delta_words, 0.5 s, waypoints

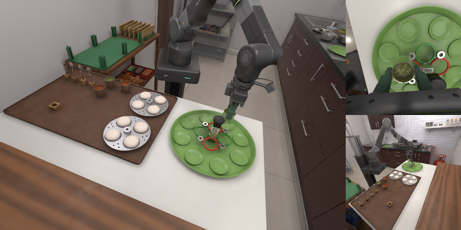R 265 435 519, -1 100 0, -30 0 -95, 45. Base. Camera 552, 7 67 74, 100 -10 0

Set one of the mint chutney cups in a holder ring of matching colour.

R left 6 down 20 near 66 cw 2 close 5 B500500500
